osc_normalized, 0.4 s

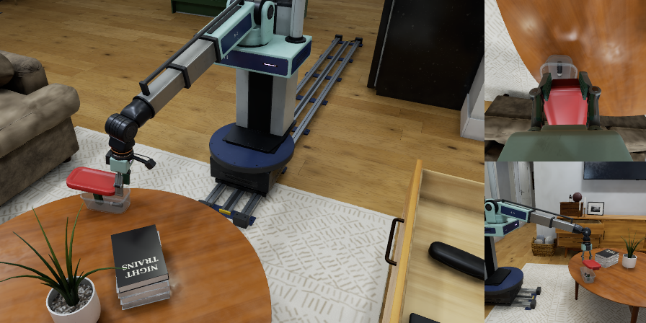R 809 -112 511, 5 -15 -99, 95 31 0, 49. Camera 1545 657 1333, -74 -34 -59, -42 91 1

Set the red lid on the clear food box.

[-0.045, 0.038, -0.059, -0.010, 0.008, -0.052, 0.25]
